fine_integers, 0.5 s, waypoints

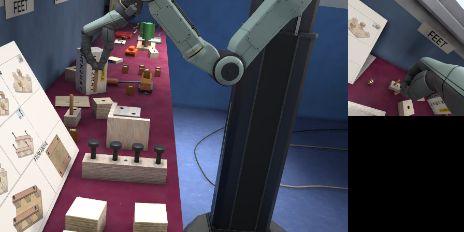R 167 -615 207, 0 0 -100, -19 -98 0, 0, tips 19 46 149, 28 60 148, 5 65 147, -16 79 145. Base. Camera 1261 -464 478, -93 8 -35, 4 99 11
16681,-61516,20707,-31258,3072,-33,0,1908,4557,14911,2752,5973,14802,477,6468,14745,-1629,7936,14520,0,0,0

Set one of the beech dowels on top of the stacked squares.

25320,-51127,20530,-31172,522,-66,39,1707,5727,14526,2712,5716,14678,569,5755,14409,-1627,7939,14517,2,0,-3
